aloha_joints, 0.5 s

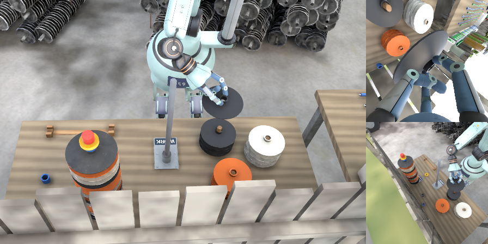R joints 17 -4 126 -112 -61 57, 395 83 345, 35 71 -61, 28 54 79, 33, tips 0 28 102, 22 9 150, -21 7 149. Torso joints 193. Base. Camera 1224 -177 1335, -59 10 -80, 7 99 7
[0.298, -0.066, 2.206, -1.957, -1.071, 0.996, 0.24, 0.000, 0.028, 0.102, 0.022, 0.009, 0.150, -0.021, 0.007, 0.149, 0.193, 0.000, 0.000, 0.000]

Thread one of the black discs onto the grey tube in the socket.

[0.369, -0.136, 1.935, -2.089, -1.233, 1.335, 0.13, 0.000, 0.028, 0.102, 0.011, 0.007, 0.146, -0.011, 0.007, 0.146, 0.193, 0.000, 0.000, 0.000]
